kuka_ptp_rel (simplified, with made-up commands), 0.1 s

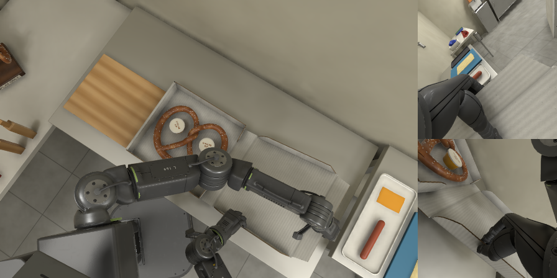R joints 77 13 -108 120 17 -80 62, 418 71 114, 41 -19 -90, 63 77 12, 0, tips 15 27 105, 18 39 104, 5 40 104, -12 40 102, -22 39 92. L joints 68 9 -58 55 59 -66 -6, 661 8 153, -5 5 -100, -72 69 8, 40, tips 4 13 101, 18 -39 103, 4 -38 102, -9 -36 98, -19 -42 89. Torso joints 769. Base. Camera 335 149 1153, 4 20 -98, 99 -17 0

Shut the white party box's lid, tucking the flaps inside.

R: PTP_REL {A1 0.50, A2 -0.65, A3 -0.36, A4 -0.73, A5 0.39, A6 0.42, A7 0.43}
R: GRIP(0.4)
R: SET_thumb({thumb_x -0.1, thumb_y -2.3, thumb_z 0.2})
R: SET_index({index_x 0.1, index_y 1.7, index_z -0.2})
R: SET_middle({middle_x -0.3, middle_y 1.1, middle_z 0.1})
R: SET_ring({ring_x 0.1, ring_y 1.1, ring_z 0.0})
R: SET_little({little_x -0.6, little_y 2.7, little_z 0.0})
L: GRIP(37.2)
